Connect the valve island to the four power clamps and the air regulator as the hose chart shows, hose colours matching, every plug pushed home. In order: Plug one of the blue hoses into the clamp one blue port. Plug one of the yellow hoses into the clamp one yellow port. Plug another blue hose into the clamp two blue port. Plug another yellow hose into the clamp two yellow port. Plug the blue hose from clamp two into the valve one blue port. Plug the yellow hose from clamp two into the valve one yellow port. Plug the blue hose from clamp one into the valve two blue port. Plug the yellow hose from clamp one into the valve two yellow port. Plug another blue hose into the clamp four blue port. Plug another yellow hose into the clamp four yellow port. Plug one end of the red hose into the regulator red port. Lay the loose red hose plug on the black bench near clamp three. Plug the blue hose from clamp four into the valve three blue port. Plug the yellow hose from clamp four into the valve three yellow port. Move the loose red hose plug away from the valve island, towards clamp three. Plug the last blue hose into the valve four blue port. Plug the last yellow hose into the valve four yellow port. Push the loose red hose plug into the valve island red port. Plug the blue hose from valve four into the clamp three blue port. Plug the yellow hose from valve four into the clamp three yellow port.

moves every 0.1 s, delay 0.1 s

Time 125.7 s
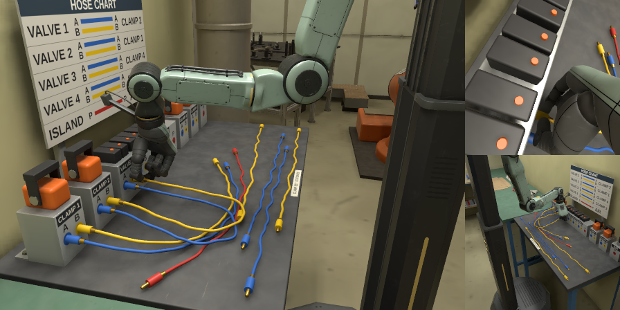C523 R443607451471589465540545580000t519545627i524571631m508554576r486552567e537543453

R486498504498507497500
R484498504499504498500
R484498504499502500500
hold
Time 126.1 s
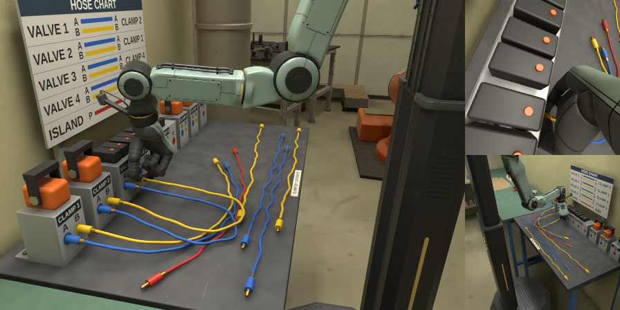C523 R441607452471589465546545577000t516545627i524571631m508554576r486552567e533542453

hold
hold
R498499501
R504500499
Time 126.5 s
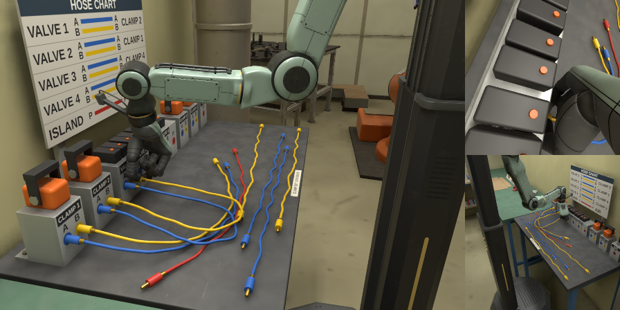C523 R441608452470589465546545577000t517545627i524571631m508554576r486552567e533542453

R504500499
Rt507521488
hold
R502500500500501499500
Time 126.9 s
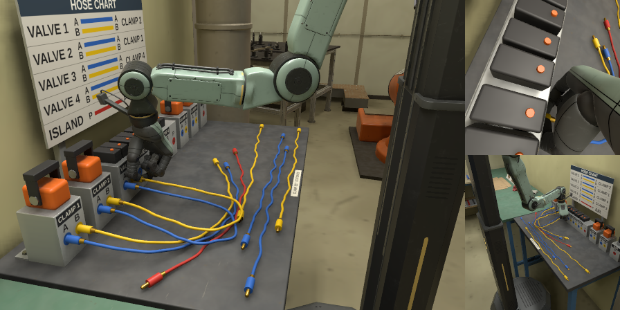C523 R442608452470589465545546577000t518545628i524571631m508554576r486552567e534543453

hold
hold
R500500500500500500500
hold
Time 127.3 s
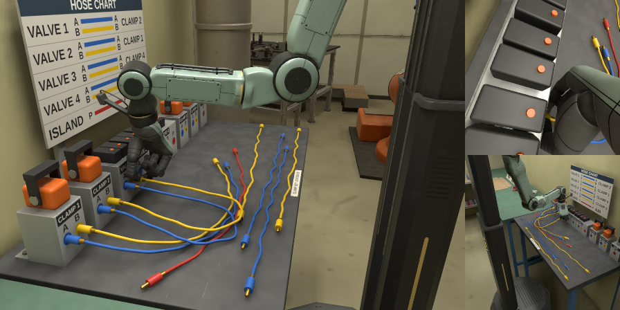C523 R441608452471589465545545577000t518545628i524571631m508554576r486552567e534542453

hold
hold
R500500500500500500500
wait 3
Rt504515492i503484491
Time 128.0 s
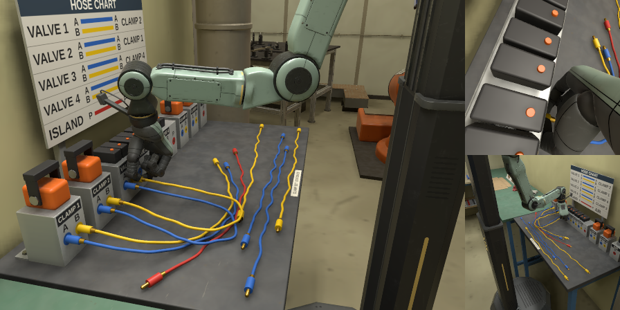C523 R441608452471589465545545577000t518545628i524571631m508554576r486552567e534542453

Rt501504498i501495498
Rt500499500i500501500
hold
Rt501499500i500501500
Rt501499500i500501500
